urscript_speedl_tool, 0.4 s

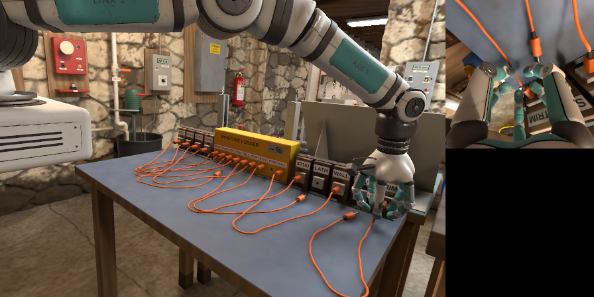R 394 272 584, 10 99 12, 63 -16 76, 39, tips 0 -28 146, 25 -11 146, 18 20 146, -18 20 146, -24 -10 146. Base. Camera 1074, 1 24 97, 100 -6 0

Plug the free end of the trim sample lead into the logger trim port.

speedl(in_tool([0.009, -0.028, -0.061, 0.05, 0.00, 0.01]), a=5)
rq_move(183)
set_thumb([0.000, 0.003, 0.001])
set_index([-0.001, 0.002, -0.001])
set_middle([-0.006, -0.003, 0.000])
set_ring([0.005, -0.002, 0.000])
set_little([-0.002, 0.004, 0.001])
set_base([-0.001, 0.000, -0.002])
